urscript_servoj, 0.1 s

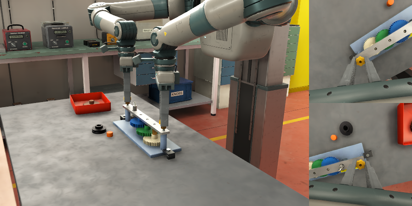R joints 84 30 -97 122 -100 84 -64, 475 -91 909, 0 0 -100, -40 -92 0, 27. L joints 100 43 -118 127 82 -69 60, 475 202 911, 0 0 -100, -41 -91 0, 27. Torso joints 740. Base. Camera 959 1064 1286, -44 -84 -30, -89 46 0
servoj([1.4647, 0.5298, -1.6981, 2.1308, -1.7496, 1.4631, -1.1112]) # right
rq_move(201) # right
servoj([1.7388, 0.7451, -2.0510, 2.2141, 1.4379, -1.2071, 1.0476]) # left
rq_move(201) # left
set_torso([0.740])
set_base([0.000, 0.000, 0.0000])

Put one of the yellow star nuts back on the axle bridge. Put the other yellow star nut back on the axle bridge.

servoj([1.4591, 0.5273, -1.7013, 2.1284, -1.7577, 1.4603, -1.1099]) # right
rq_move(255) # right
servoj([1.7316, 0.7452, -2.0555, 2.2110, 1.4282, -1.2027, 1.0476]) # left
rq_move(254) # left
set_base([0.000, 0.000, 0.0001])
